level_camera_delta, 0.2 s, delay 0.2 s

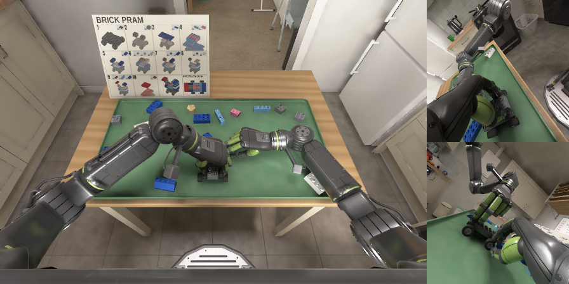R 54 561 341, -70 72 0, -72 -69 -1, 12, tips 15 33 125, 24 60 125, 6 60 125, -10 40 66, -21 39 60. L 0 536 267, 0 100 -1, -100 0 -2, 26, tips 14 -25 124, 24 -65 125, 6 -66 125, -10 -43 56, -22 -42 51. Base. Head 0 55. Camera 595, 0 82 57, 100 0 0

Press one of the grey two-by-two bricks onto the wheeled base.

R501503500500500499497i498493497m500500500r500500500l500500500 L500500500500500500510t500506500i499493500m500494500r500500500l501501500 B500500500 E501500
